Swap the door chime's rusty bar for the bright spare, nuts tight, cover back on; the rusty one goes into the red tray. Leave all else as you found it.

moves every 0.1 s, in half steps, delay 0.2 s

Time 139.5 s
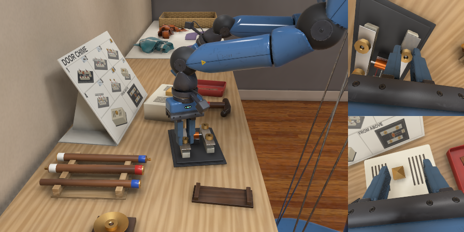C525 R502591542434571525535500594062e620543523 L506617456500600500402500479022e577533430

L501500502500600500500
L501500502500600500500
L503500501500600500500
L502500499500600500500
L500500500500594500500
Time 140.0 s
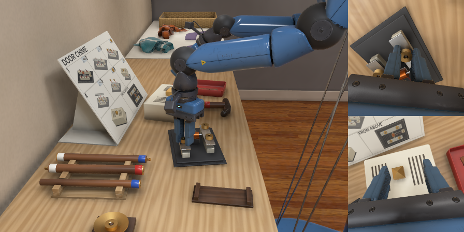C525 R502591543434571525535500594062e620543523 L506617456500600500426500567022e577533430

L500500500500560500500
hold
hold
L500500500500502500500
hold
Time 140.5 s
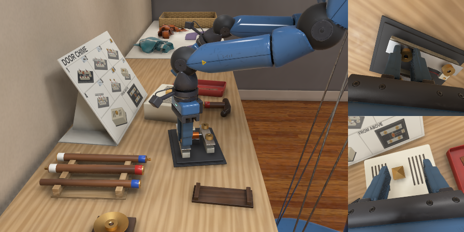C525 R502591543434571525535500594062e620543523 L506617456500600500471500596022e578533430

L500500500500502500510
hold
hold
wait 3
L500494500
L500472500
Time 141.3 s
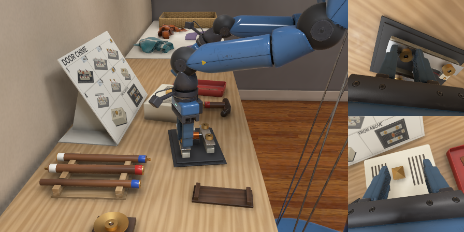C525 R502591543434571525535500594062e620543523 L506617456500600500472500596032e578533430

L504448494
L517438475499500507500
L536442453496500515500
L550456431493500523500
L557470419490500531500
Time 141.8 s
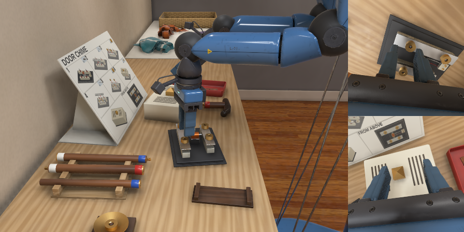C525 R502591543434571525535500594062e620543523 L508606452496600499472499596032e584536427

L561478413487500539500
R499502498 L559476412485500544500
R486524489500496500500 L559474412486500546500
R473546479499492498500 L559474412486500546500
R470560477501490497500 L557474413487500543500
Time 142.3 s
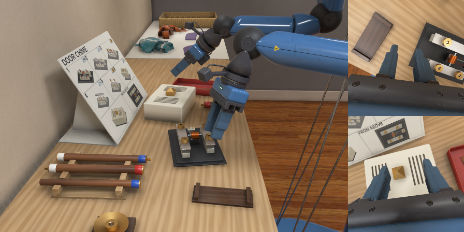C525 R502592542433570525535500594062e620543523 L524598430462592489472500596032e618543415

R470560478500492500500 L557472417489500538500
R481554487500496500500 L548476432490500531500
R490542498500498500460 L537482450492500521500
R496522502500498500460 L521490473496500511500
R499506503500500500460 L507498492
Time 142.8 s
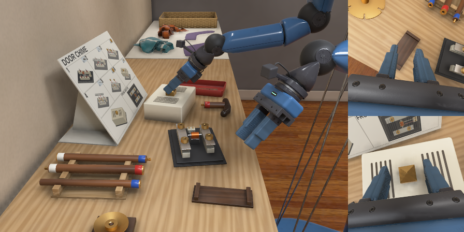C525 R495606537433571521529499596062e611543523 L537591410435574482472499596032e653535410

R500502500500500500460
R500500500500500500460
R500500500500500500468
hold
hold
